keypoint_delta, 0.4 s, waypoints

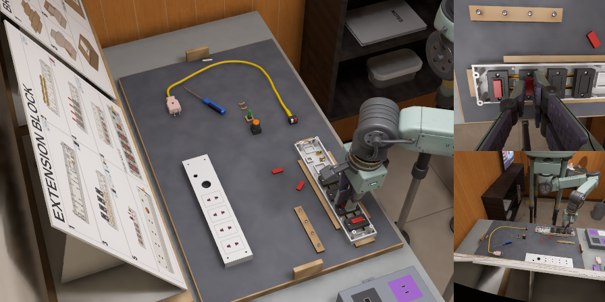R 222 1062 768, -8 99 6, -34 -9 94, 9. Base. Camera 1124, -2 76 65, 100 2 0

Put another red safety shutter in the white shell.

R496501505510499495513502486 B500500500
